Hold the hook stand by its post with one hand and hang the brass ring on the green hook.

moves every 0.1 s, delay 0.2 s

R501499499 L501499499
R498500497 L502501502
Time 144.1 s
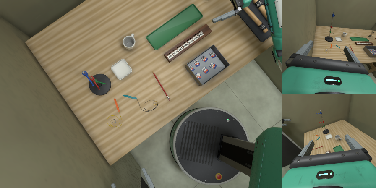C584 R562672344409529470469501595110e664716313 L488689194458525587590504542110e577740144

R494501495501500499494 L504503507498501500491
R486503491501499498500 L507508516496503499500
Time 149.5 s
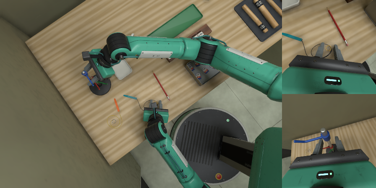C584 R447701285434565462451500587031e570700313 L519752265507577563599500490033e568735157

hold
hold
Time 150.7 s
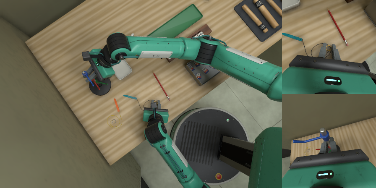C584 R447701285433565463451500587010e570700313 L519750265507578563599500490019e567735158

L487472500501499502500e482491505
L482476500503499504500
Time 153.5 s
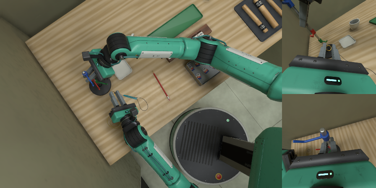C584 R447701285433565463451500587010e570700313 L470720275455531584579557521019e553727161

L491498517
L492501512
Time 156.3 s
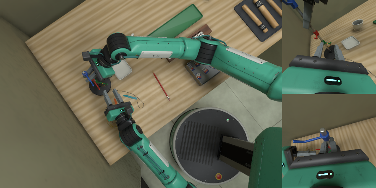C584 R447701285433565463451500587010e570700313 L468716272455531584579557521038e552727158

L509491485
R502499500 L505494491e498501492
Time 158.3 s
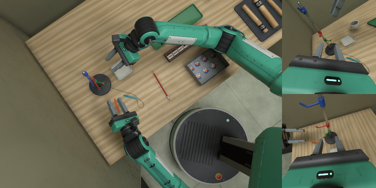C584 R471700298433565463451500587042e592705325 L472712265455531584579557521038e553729153

hold
hold
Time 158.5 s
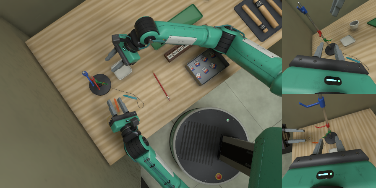C584 R471700298433565463451500587042e592705325 L472712265455531584579557521038e553729153

done
